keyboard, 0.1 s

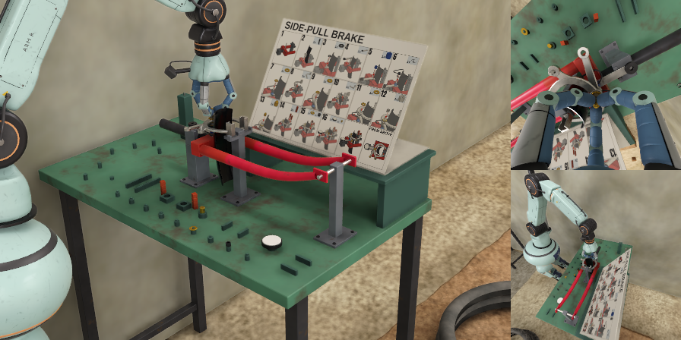R -124 631 1627, 0 100 0, 23 0 97, 5, tips 0 -10 132, 9 5 132, -10 6 132. Base. Camera 826, -1 43 90, 100 3 0

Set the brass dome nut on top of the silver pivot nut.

> x5 thumb 0 -1 1 index 2 0 2 middle -2 1 1
